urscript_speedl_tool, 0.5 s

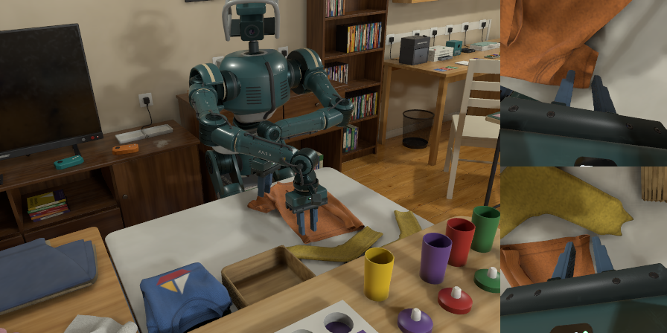R 128 681 1014, 3 100 -6, -91 1 -42, 28. L 10 671 1232, -12 99 -6, -57 -12 -82, 28. Base. Camera 1496, -2 42 91, 100 6 0

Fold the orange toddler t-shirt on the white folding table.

speedl(in_tool([0.000, -0.033, 0.018, 0.00, 0.01, 0.00]), a=5) # right
rq_move(190) # right
speedl(in_tool([-0.012, 0.019, 0.023, 0.00, 0.00, 0.00]), a=5) # left
rq_move(190) # left
set_base([0.000, 0.000, 0.000])
